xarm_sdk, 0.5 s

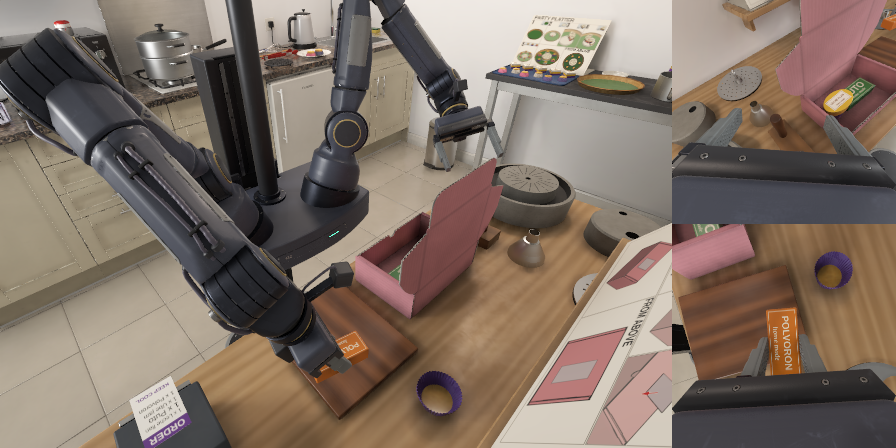R 492 -190 104, 8 45 -89, 98 -19 0, 39. L 355 343 198, 76 -38 -52, -57 -78 -26, 110. Base. Camera 748 -382 586, -63 50 -60, 63 77 -3
right.set_servo_cartesian([491.7, -190.3, 103.7, -179.9, -27.1, 79.0])
right.set_gripper_position(303)
left.set_servo_cartesian([354.9, 342.6, 197.9, -153.6, -54.4, -58.0])
left.set_gripper_position(850)
base.move(0.0, 0.0, 0.0)

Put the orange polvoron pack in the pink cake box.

right.set_servo_cartesian([464.9, -145.2, 110.1, -179.7, -27.1, 80.7])
right.set_gripper_position(223)
left.set_servo_cartesian([355.0, 342.4, 197.9, -153.7, -54.4, -57.9])
